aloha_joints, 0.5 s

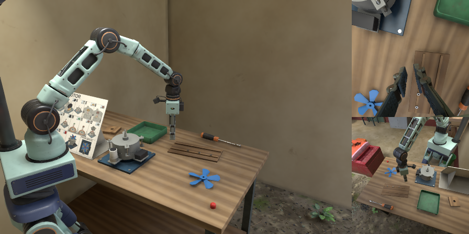R joints -4 43 -5 85 5 53 33, 592 0 116, -2 0 -100, 59 81 -1, 20. Torso joints 392. Base. Camera -111 -1040 742, 52 76 -39, 82 -57 0
[-0.063, 0.753, -0.094, 1.490, 0.081, 0.919, 0.573, 0.14, 0.392, 0.000, 0.000, 0.000]

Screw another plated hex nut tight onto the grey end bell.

[0.023, 1.015, -0.051, 1.141, 0.052, 0.990, 0.381, 0.14, 0.392, 0.000, 0.000, 0.000]
